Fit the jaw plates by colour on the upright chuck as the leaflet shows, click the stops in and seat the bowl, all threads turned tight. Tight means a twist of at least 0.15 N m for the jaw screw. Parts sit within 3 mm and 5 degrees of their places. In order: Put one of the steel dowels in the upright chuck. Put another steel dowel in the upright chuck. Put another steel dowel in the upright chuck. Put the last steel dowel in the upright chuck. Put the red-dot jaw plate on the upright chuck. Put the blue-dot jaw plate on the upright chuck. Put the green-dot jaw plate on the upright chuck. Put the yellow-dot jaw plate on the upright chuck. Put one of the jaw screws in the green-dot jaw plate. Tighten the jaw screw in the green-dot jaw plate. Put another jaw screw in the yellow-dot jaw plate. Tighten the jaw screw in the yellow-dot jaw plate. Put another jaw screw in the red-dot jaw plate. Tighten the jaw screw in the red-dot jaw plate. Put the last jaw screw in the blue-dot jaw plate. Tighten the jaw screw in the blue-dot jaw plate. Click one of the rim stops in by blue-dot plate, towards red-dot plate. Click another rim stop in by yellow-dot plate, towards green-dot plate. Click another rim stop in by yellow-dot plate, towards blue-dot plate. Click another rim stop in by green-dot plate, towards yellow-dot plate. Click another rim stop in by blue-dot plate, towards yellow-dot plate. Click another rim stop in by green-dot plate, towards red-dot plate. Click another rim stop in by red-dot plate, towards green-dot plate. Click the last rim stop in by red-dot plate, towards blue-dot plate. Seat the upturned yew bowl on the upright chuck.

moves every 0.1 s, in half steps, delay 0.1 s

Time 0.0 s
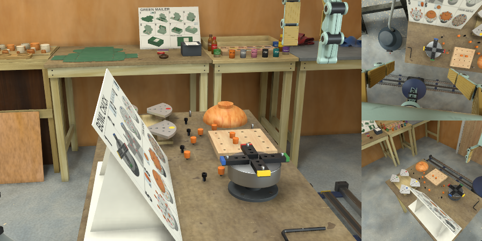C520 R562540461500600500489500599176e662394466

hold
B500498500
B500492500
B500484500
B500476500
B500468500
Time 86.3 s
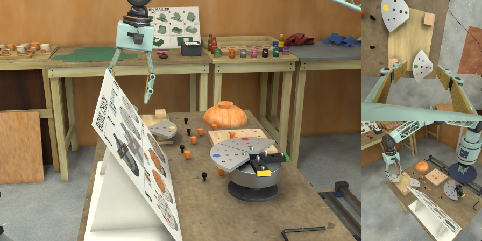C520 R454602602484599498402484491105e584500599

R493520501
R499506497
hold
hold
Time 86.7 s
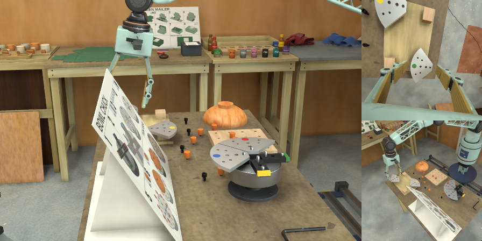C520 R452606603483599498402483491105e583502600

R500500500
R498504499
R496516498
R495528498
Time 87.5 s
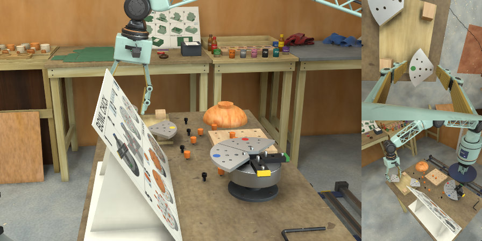C520 R451612603483599499402483491105e581506599

R497508501
R498506499
hold
R500500500500500500460
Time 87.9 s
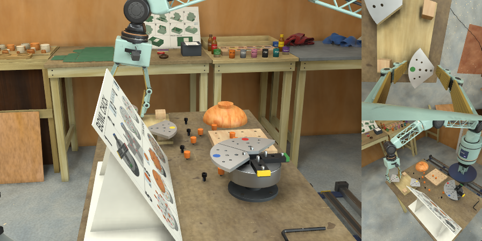C520 R451614603483598499402483491105e581507599

R500498500500500500460
R500498500500500500460
R500500500500500500460
R500500500500500500490
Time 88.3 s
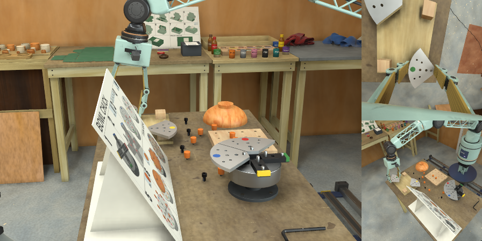C520 R451614603483599499402483491088e581507599

R500500500500500500490
R500498500500500500490
R503482499
R506466492
R519462478
R533474460
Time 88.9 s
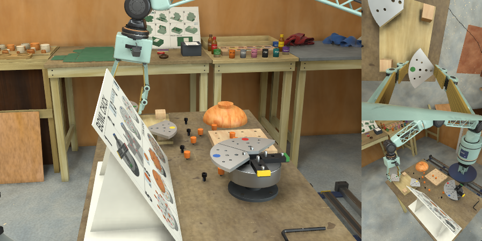C520 R451609602482598498402482491087e582505599

R552482442
R565478428
R574480417
R577482412
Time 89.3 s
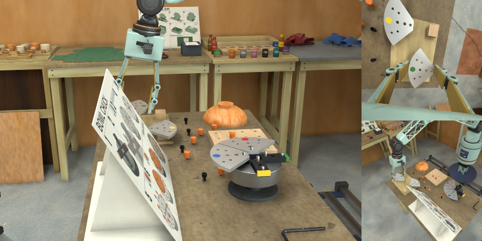C520 R462606589481598499402481491087e589488593

R578480410
R577480412
R577480412
R577482412
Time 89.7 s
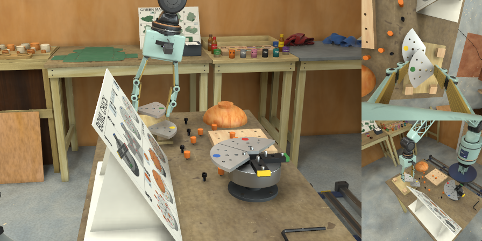C520 R478603571481598499402481491087e600471583

R577482412
R578482410500498496500
R578480410
R575480411
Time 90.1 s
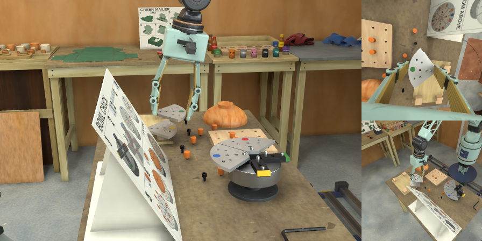C520 R495599553481598499402481491087e610459573

R575482411
R575484411
R577482412
R577482412497498497500
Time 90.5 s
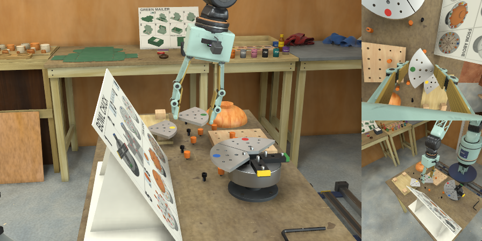C520 R510596535481598499402481491087e620449563

R575482411
R576482409
R578482410
R577482412
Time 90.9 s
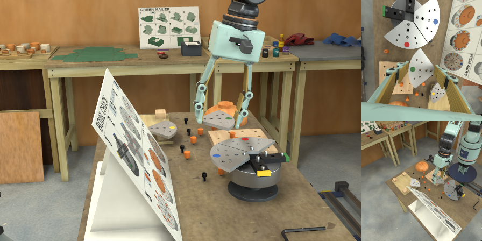C520 R526592517481598499402481490087e631442554

R575482411
R575482411
R575482411
R574484413
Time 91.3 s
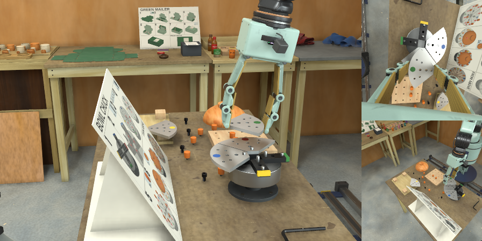C520 R542589499481598499402481490087e641437546

R569488419499498497500
R557500431
R543522449
R527540468
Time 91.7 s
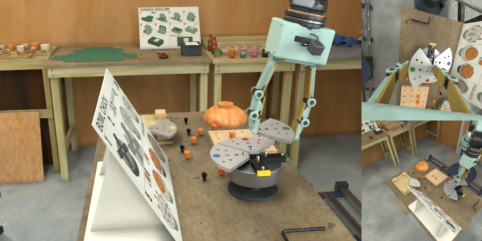C520 R556588483481598499402481489087e650434538

R512544483
R504532495
hold
R500504500
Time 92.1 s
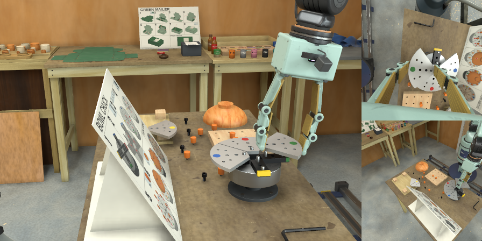C520 R559596480483598498402483489087e648437534

hold
hold
hold
R500500500
R500504500501500498500
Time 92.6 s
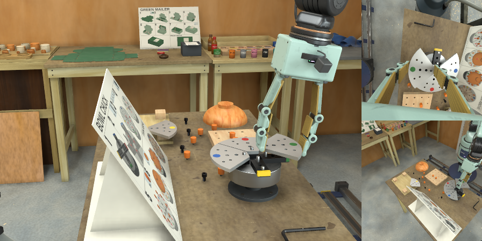C520 R559596480483598498402483489087e648437534

R500506500
R498508499
R500506500
R500508500
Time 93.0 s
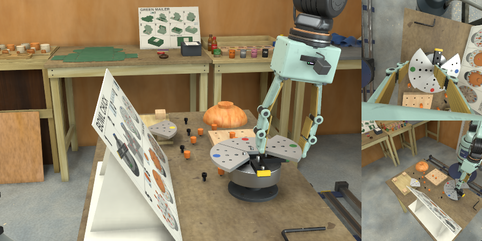C520 R559597480484599498402483489087e647438533

R500510500
R500510500
R500510500
R500510500
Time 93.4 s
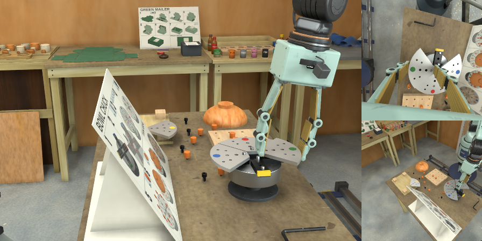C520 R558599480483599498402483489087e646439533

R501512498
R501510498
hold
R500506500
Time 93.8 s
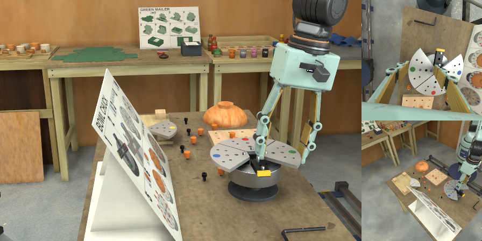C520 R558601480483599498402483489087e646440532

hold
hold
R500502500
R500500500500500500510
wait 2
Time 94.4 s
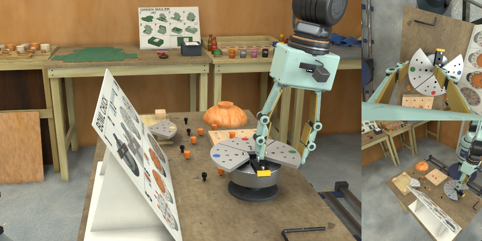C520 R558601480483599498402483489088e646440532

hold
R500496500
R504480500
R505460502
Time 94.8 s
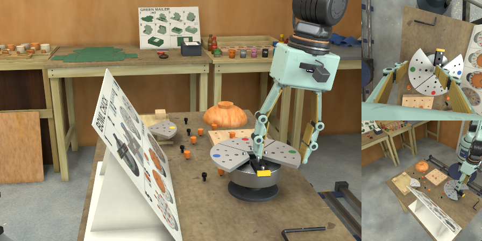C520 R558600480483599498402483489098e646440532

R505442509503500499500
R495436515
R482446529505500498500
R464464545505502498508
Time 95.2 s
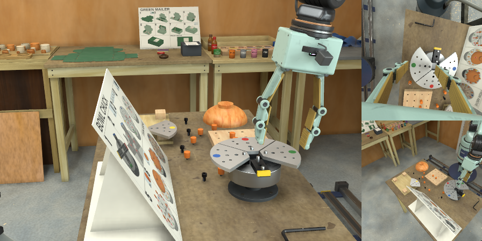C520 R559590482483599499402483489098e650435536

R444492560508502497500
R433508571509502495500
R426520576511502496500
R425524580512502497500
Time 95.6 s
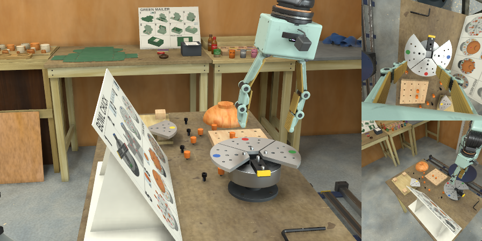C520 R549586493486599504402486489106e645436540

R423520579512502499500
R422522581513502499500
R421522583514502498500
R422522581514502498500
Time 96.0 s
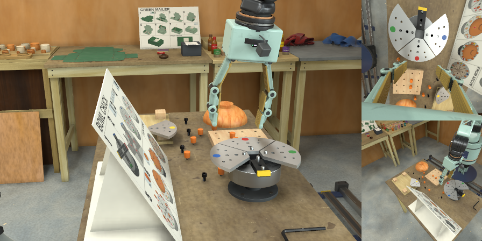C520 R533590509489599511401490489106e633445544

R422524581513502499500
R423522579513502499500
R423522579513502499500
R420524580515500500500
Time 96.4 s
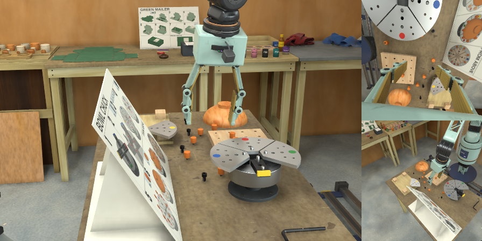C520 R517595525493598519401495490106e620455548

R422524581515500500500
R420524580513500499500
R423524579513502501500
R424522577513502501500
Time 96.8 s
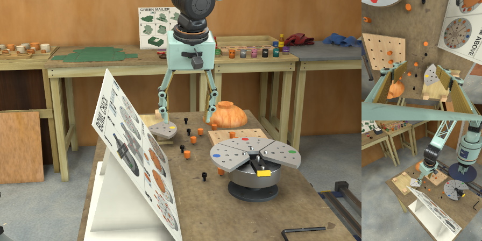C520 R502599542496596526400499490106e607469552

R434520569511500500500
R442518560508500501500
R460518541507500503500
R473522525
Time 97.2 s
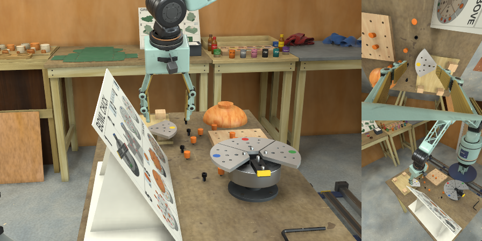C520 R488603556499595532400501491106e596483557

R489520510
R497514503
hold
hold
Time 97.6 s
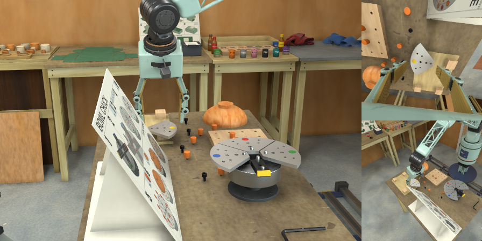C520 R484606560498594534400501492106e594487558

hold
R500510500
R503522499
R503524499
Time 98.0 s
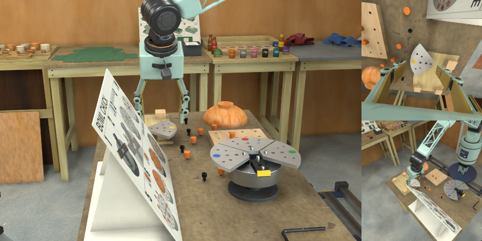C520 R484607559497594534400500491106e594487558

R503516499
R500508500
R500506500500498500460
R500502500500500500460
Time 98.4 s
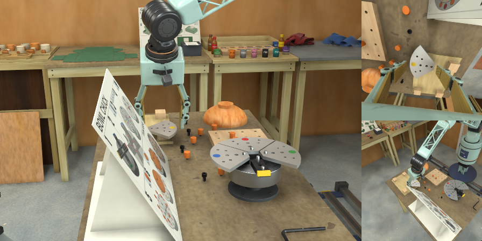C520 R485611559497594534400500491106e593488558

R500500500500500500460
R500500500500500500460
R500500500500500500460
R500500500500500500490
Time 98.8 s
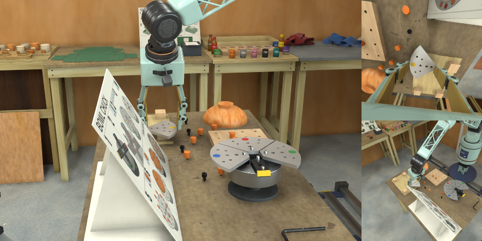C520 R485611559497594534400500491088e593488558

R500496500500500500490
R500480500500500500490
R502458496500504500500
R509438484500512500500
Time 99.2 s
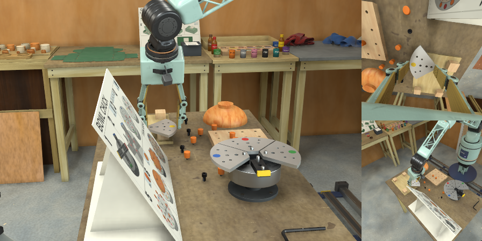C520 R485609559497594534400500491088e594487558

R518434469500520500500
R532446449501526498500
R544462427501532498500
R554482410502538496500
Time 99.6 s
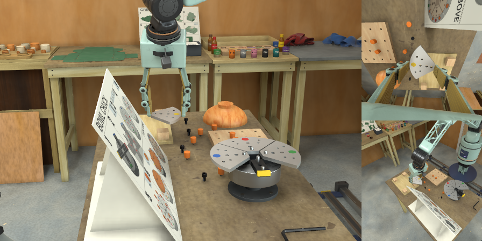C520 R489597552501594533400499506088e597483555

R559488404502542496500
R560492400502544496500
R563490399499546497500
R561490398499548497500
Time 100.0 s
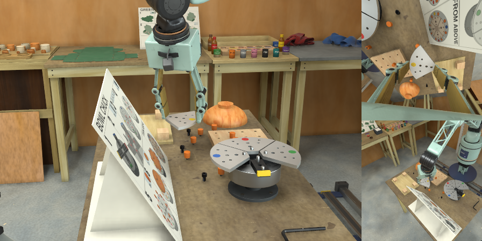C520 R501594532510594533406498535088e599485545

R563490399497550497500
R561492398497552497500
R563490399497552497500
R563492399497550497500
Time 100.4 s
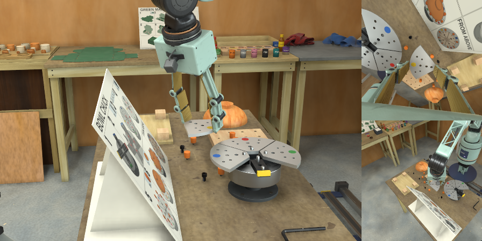C520 R514592512521594527424498565088e602486536

R563490399497550497500
R563490399497550497500
R564490402497548497500
R564490402497546497500
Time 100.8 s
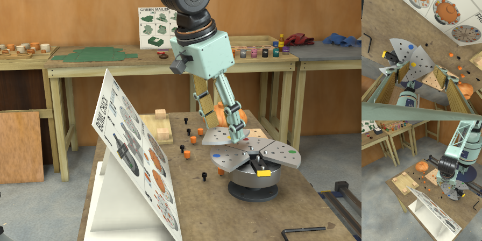C520 R527590492529594518451498587088e605486529

R562490401496544498500
R559490408496538498500
R552492418496532498500
R539502438496524498500
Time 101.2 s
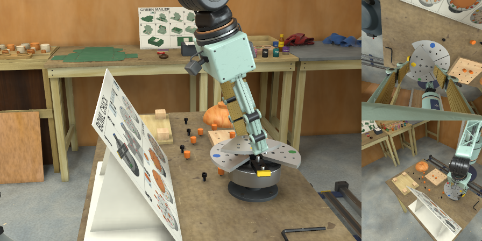C520 R539588473533594509477499597088e611482523

R529514456496518498500
R515524476496512498500
R507524490
R501518498
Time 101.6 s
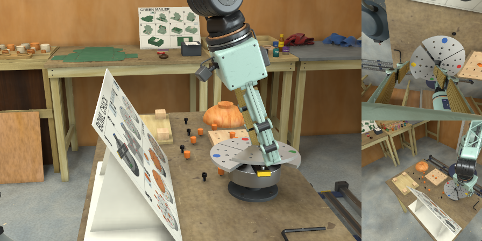C520 R544591465534594504488500599088e613481520

hold
hold
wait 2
R499502502
R497504501
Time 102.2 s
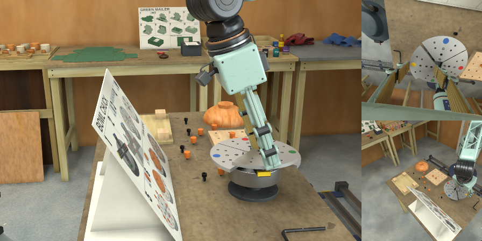C520 R545593465534594504489500599088e613481520

R497506501499500497500
R500506500
R500508500
R500508500
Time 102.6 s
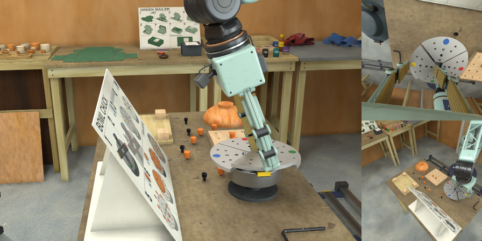C520 R544594465535594503489501599088e612482520

R500508500
R500510500
R500510500
R500510500
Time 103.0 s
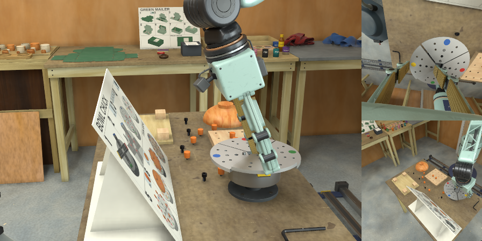C520 R544596465535594503489501599088e612483520

R500508500
R500508500
R500506500
hold
